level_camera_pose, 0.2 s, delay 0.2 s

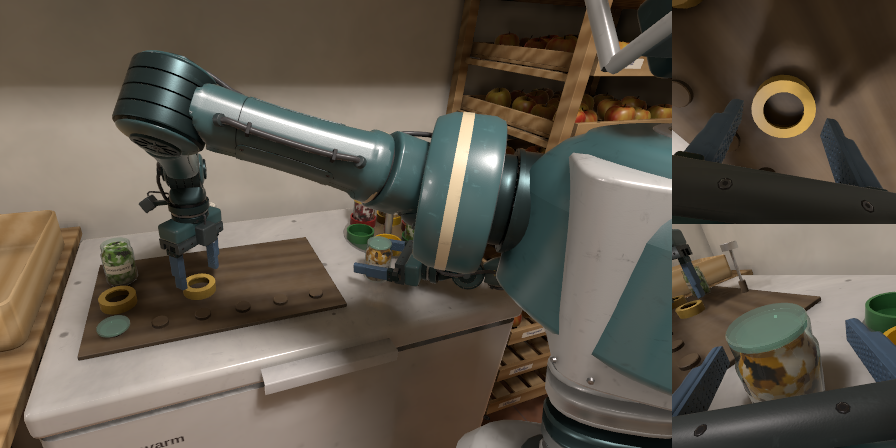R 95 459 761, -91 10 41, 41 0 91, 108. L -246 453 661, 0 100 0, 47 0 88, 73. Base. Camera 506, 2 45 89, 100 -5 0
R524615440409510541541500591108 L438613415500600500547500588073 B500500500

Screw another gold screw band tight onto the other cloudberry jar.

R524615440409510540541500591076 L438614415
